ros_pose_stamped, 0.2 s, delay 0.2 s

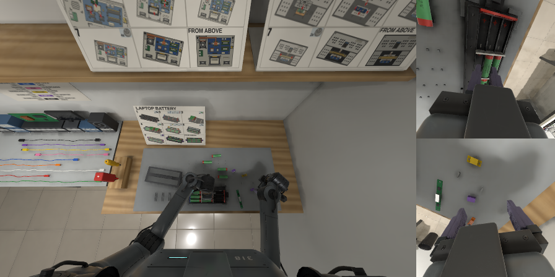R 258 -313 87, 0 0 -100, 71 -70 0, 94. L 204 5 55, -23 0 -97, -97 -1 23, 22. Base. Head 0 69. Camera 216 0 948, 36 0 -93, 0 -100 0
right_pose: {position: {x: 0.2583, y: -0.3135, z: 0.0872}, orientation: {x: -0.922, y: -0.388, z: 0.001, w: 0.002}}
right_gripper: {position: 0.0940}
left_pose: {position: {x: 0.2040, y: 0.0054, z: 0.0546}, orientation: {x: 0.705, y: -0.700, z: -0.081, w: 0.081}}
left_gripper: {position: 0.0219}
base: {forward: 0.0000, left: 0.0000, turn_left: 0.000}
head: {pan: 0.002, tilt: 1.200}

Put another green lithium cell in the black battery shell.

right_pose: {position: {x: 0.2587, y: -0.3134, z: 0.0875}, orientation: {x: -0.922, y: -0.388, z: 0.000, w: 0.001}}
left_pose: {position: {x: 0.3111, y: 0.0062, z: 0.0677}, orientation: {x: 0.708, y: -0.703, z: -0.043, w: 0.045}}
base: {forward: 0.0001, left: 0.0000, turn_left: 0.000}
head: {pan: 0.000, tilt: 1.200}
